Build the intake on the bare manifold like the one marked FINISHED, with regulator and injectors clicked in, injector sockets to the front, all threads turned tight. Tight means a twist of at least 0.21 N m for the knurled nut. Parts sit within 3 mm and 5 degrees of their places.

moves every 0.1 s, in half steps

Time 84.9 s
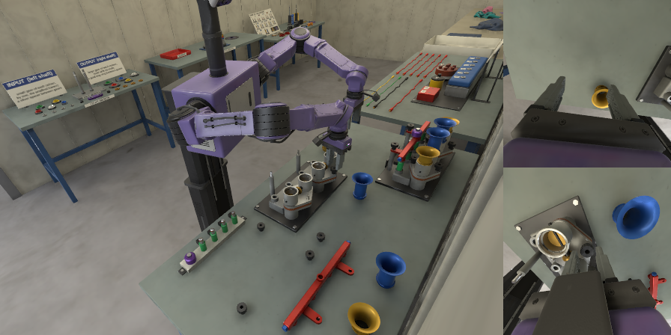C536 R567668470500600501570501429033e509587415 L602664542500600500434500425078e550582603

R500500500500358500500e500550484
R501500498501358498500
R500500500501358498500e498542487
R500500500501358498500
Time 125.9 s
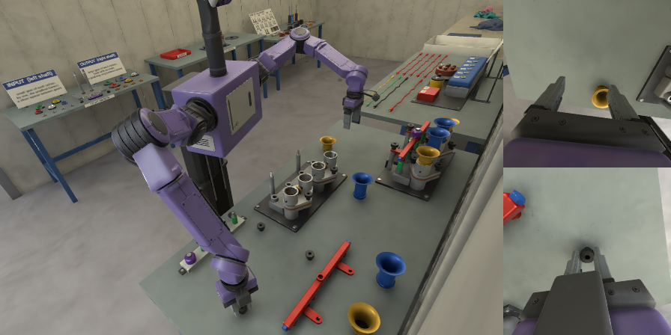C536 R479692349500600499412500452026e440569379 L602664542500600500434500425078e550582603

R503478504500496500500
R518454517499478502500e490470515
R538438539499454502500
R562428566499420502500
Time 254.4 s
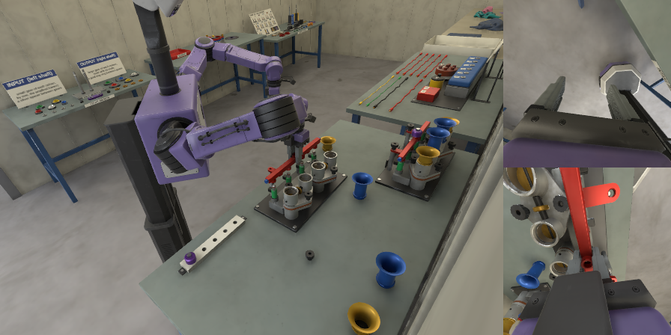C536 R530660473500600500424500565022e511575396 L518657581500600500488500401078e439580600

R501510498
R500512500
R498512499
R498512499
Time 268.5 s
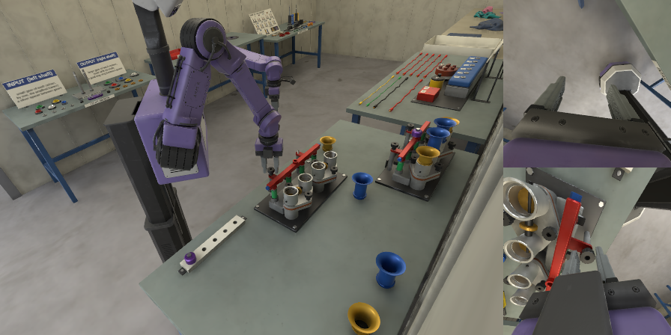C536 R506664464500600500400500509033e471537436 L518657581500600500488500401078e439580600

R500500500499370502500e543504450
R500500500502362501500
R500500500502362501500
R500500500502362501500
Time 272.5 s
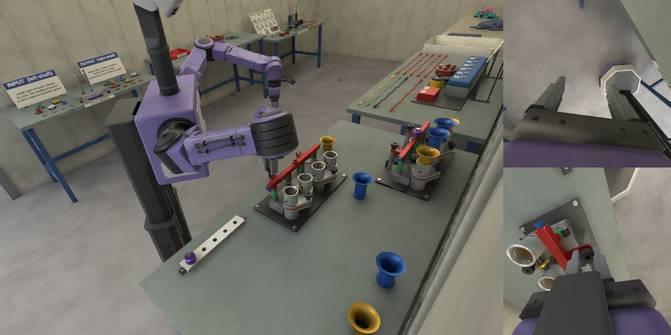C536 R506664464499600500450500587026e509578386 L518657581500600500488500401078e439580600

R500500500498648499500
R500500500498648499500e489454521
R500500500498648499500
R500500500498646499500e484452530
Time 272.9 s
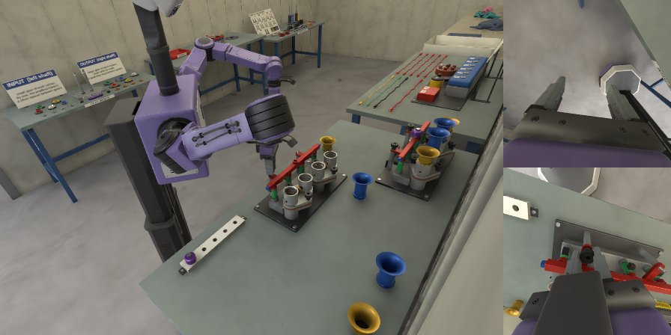C536 R506664464500600500536500593026e507570390 L518657581500600500488500401078e439580600

R500500500498646499500
R500500500498646499500
R500500500498646499500e476444537
R500500500500646500500
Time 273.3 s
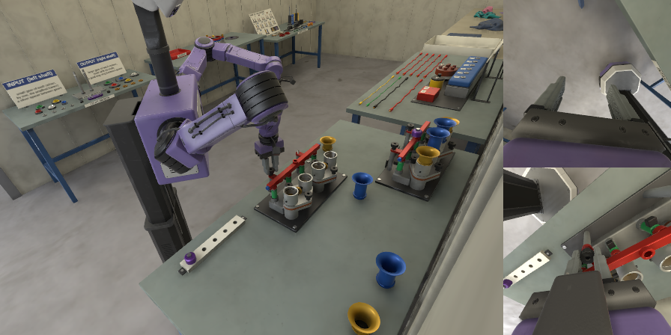C536 R506664464500600500595500531026e503560396 L518657581500600500488500401078e439580600

R500500500500646500500
R500500500500646500500e463446551
R500498500498646499500
R500498500498646499500e458450557
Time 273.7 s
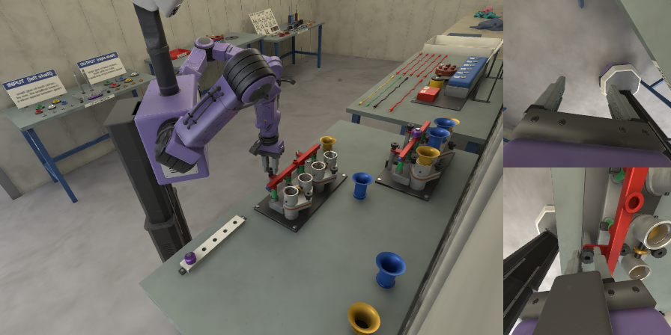C536 R506664464499600500585500447026e497551404 L518657581500600500488500401078e439580600

R500498500498646499500
R500498500498646499500
R500498500498646499500e449460565
R500498500498646499500
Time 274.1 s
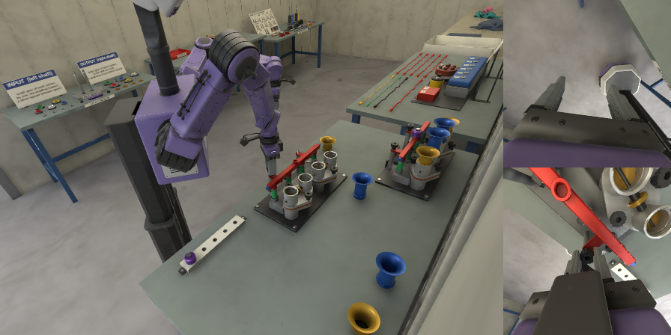C536 R506664464499600500512500401026e489543415 L518657581500600500488500401078e439580600

R500498500498646499500
R500498500498646499500
R500498500498646499500e451484557
R500498500498646499500
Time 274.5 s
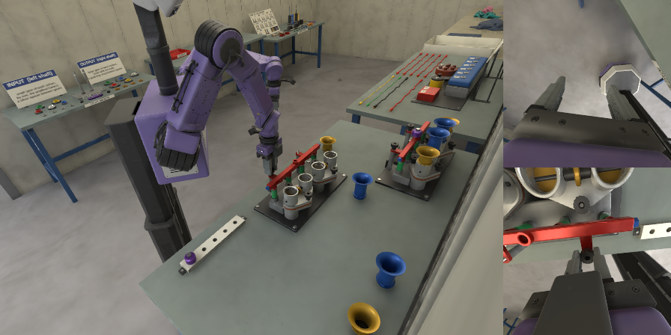C536 R506664464499600500431499428025e480539426 L518657581500600500488500401078e439580600

R500498500498646499500
R500498500498646499500
R500498500498638499500e454498550
R500498500498596499500
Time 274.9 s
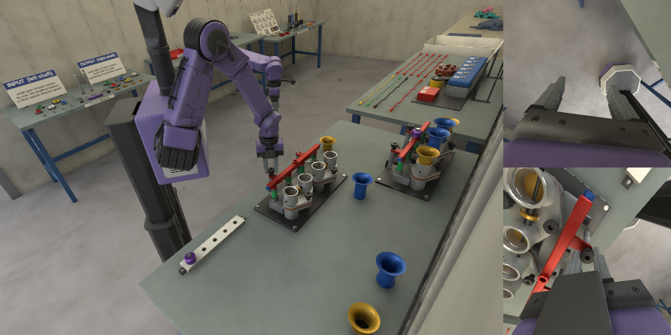C536 R506664464499600500400499507025e472538435 L518657581500600500488500401078e439580600

R500498500498550499500
hold
hold
hold
hold
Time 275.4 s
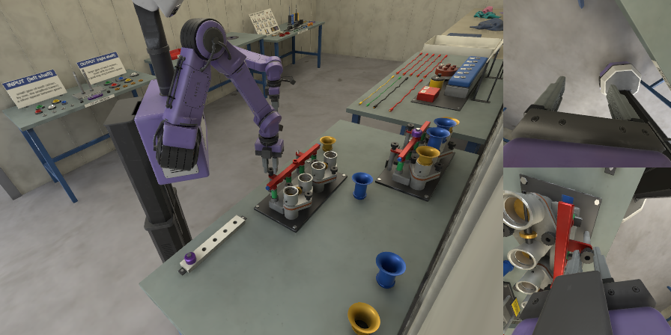C536 R506664464499600500404499529025e471538437 L518657581500600500488500401078e439580600

hold
R500496500
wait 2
R500496500498500499510
R500496500498500499508
R498496499498492499500
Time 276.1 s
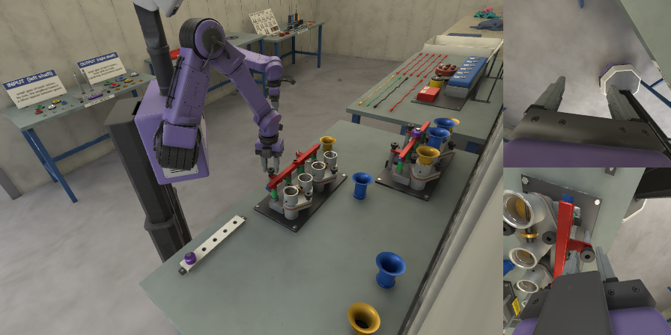C536 R506663464500600500404500529033e470538437 L518657581500600500488500401078e439580600

R498500499500460500500
R500500500499422502500
R500502500501388503500
R500500500502370501500e546504450
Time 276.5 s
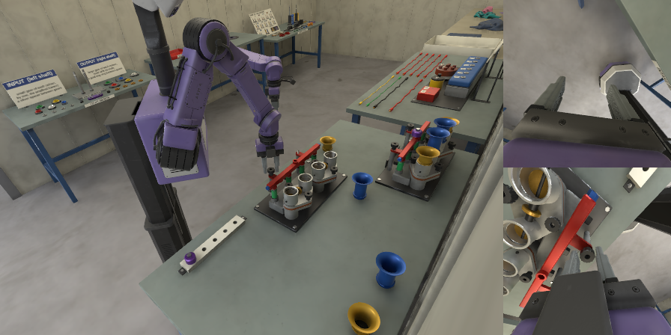C536 R506663464499600499402499481033e473537434 L518657581500600500488500401078e439580600

R500500500502364501500
R500500500500362500500
R500500500500360500500e548514444
R500500500500360500500
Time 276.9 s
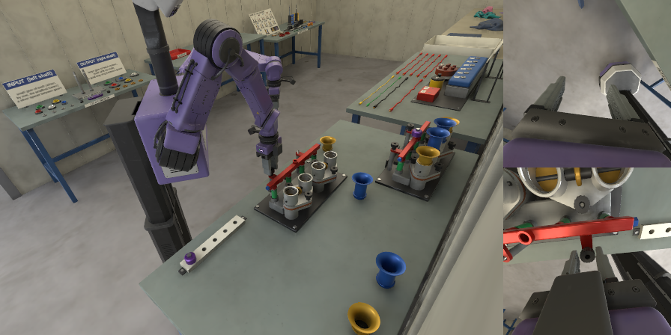C536 R506663464500600499440499420033e481539425 L518657581500600500488500401078e439580600

R500500500502360501500
R501500498500362500500e550528436
R499500497500360500500
R501500498500360500500
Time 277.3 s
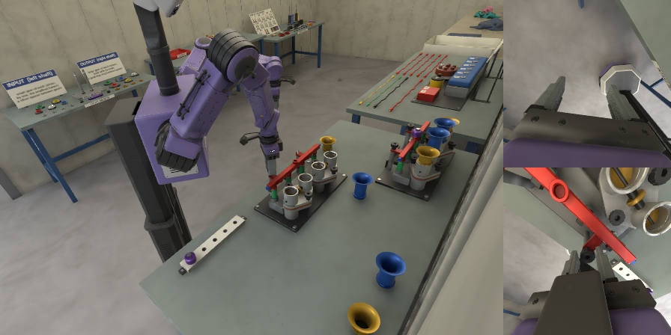C536 R506663464500600500530500405033e490543414 L518657581500600500488500401078e439580601

R500500500499360502500e549544438
R500500500499362502500
R500500500500362500500
R500500500502362501500e540554447
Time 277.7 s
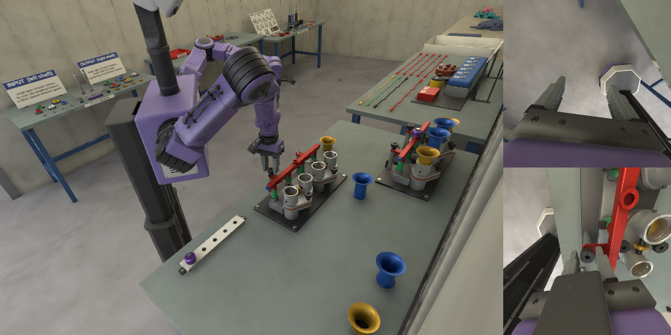C536 R506663464500600499591500459033e498551403 L518657581500600500488500401078e439580600

R500500500502360501500
R500500500502360501500e534558450
R500500500500360500500
R500500500500360500500e524554465
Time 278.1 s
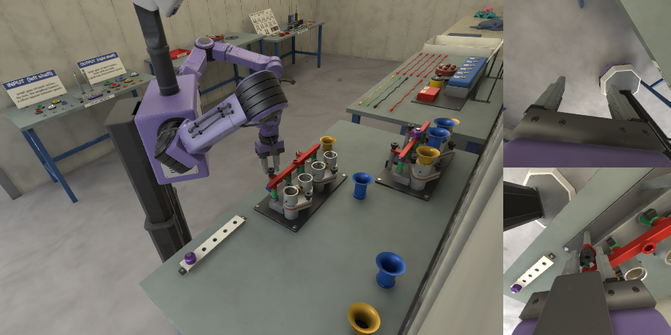C536 R506663464500600500591501542033e504561395 L518657581500600500488500401078e439580600

R500500500500360500500
R500500500500360500500e520554468
R500500500500360500500
R498500499502360501500
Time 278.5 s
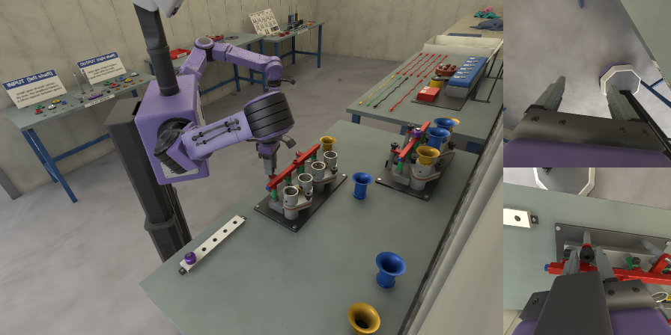C536 R506663464500600499539501592033e507570390 L518657581500600500488500401078e439581600

R500500500502360501500e513548480
R500500500502360501500
R500500500500360500500e511548483
R500500500500360500500
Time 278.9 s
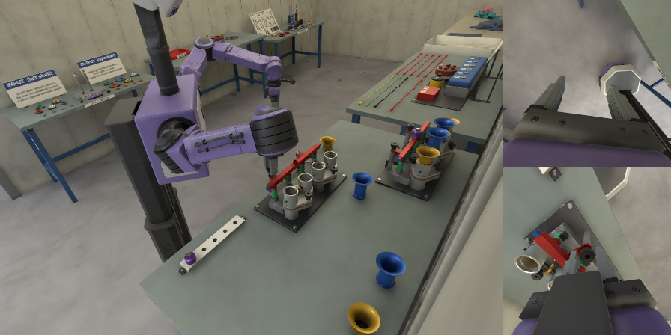C536 R506663464500600499447500585033e509578386 L518657581500600500488500401078e439580600

R500500500500360500500e508544486
R500500500502362501500
R498502499502368501500e505546487
R498504499500382500500
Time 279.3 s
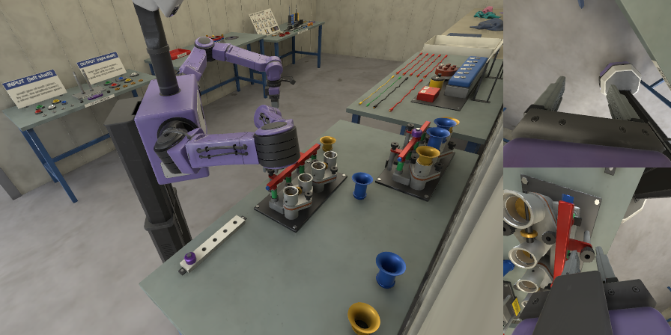C536 R506663464500600500402500520033e510585384 L518657581500600500488500401078e439580600

R498504499500420500500
R500502500500460500467
hold
R500500500500508500500
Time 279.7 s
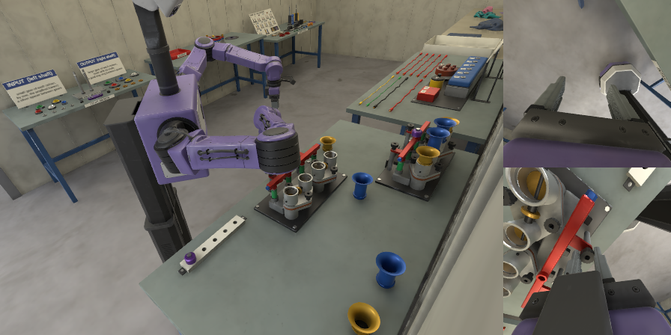C536 R506664464500600500400500493027e511588383 L518657581500600500488500401078e439580600

R500500500500552500500
R500500500500598500500e497474505
R500500500500632500500
R500500500500644500500e494460515
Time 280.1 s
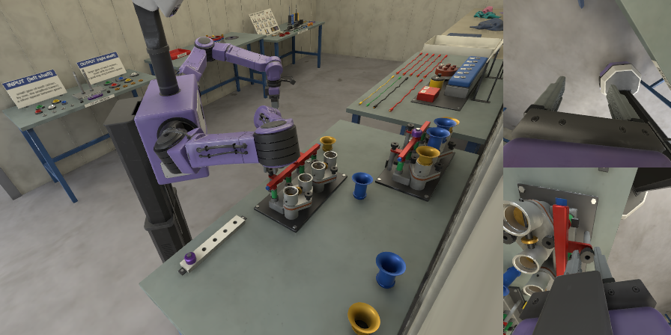C536 R506664464500600500412500548027e510584384 L518657581500600500488500401078e439580600

R500500500498648499500e494458515
R500498500498648499500
R500498500498648499500e492456519
R500498500498648499500
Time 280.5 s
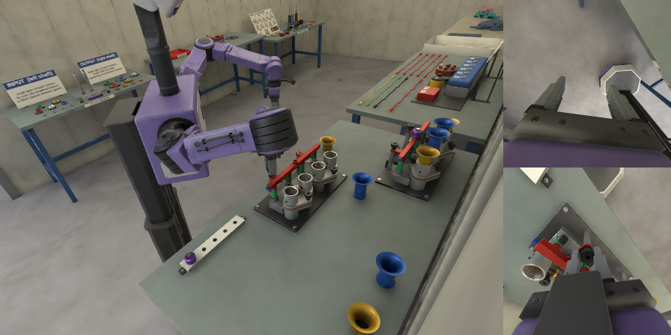C536 R506664464500600500483500598027e509577386 L518657581500600500488500401078e439581600

R500498500498648499500
R500498500498648499500e486448526
R500498500498648499500
R499498502498648499500e482448529
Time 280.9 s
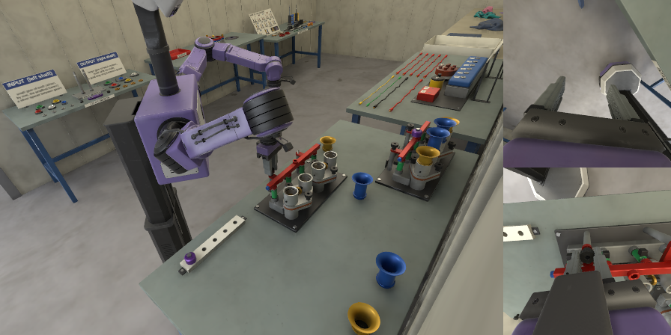C536 R506664464500600500557500582027e507568390 L518657581500600500488500401078e439580600

R499498502497646501500
R499498502497646501500e477446538
R499498502498648499500
R499498502498648499500e469446545
